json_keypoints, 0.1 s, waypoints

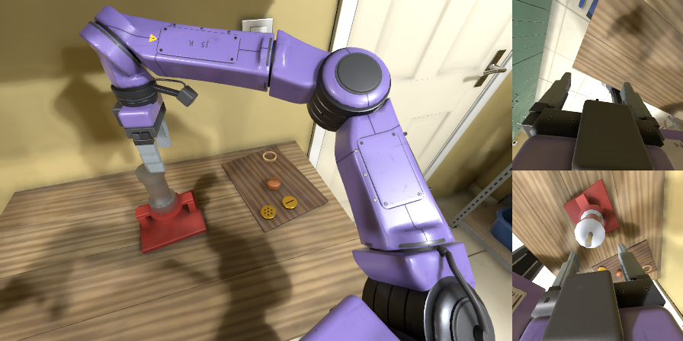R 538 -91 233, 0 0 -100, 88 -48 0, 73. L 439 391 216, 0 0 -100, 0 -100 0, 94. Base. Head -35 44. Camera 117 -45 541, 59 -41 -69, -57 -82 0
{"right": {"points": [538.1, -91.0, 352.7, 497.4, -68.7, 232.6, 578.9, -113.3, 232.7]}, "left": {"points": [438.6, 391.4, 335.8, 438.5, 334.2, 215.9, 438.6, 448.2, 215.7]}, "base": [0.0, 0.0, 0.000], "head": [-0.605, 0.768]}

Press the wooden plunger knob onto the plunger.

{"right": {"points": [516.6, -184.6, 311.5, 470.3, -185.3, 191.4, 563.2, -183.5, 191.5]}, "left": {"points": [438.9, 389.2, 336.4, 438.8, 332.2, 216.4, 438.9, 446.2, 216.5]}, "head": [-0.590, 0.767]}
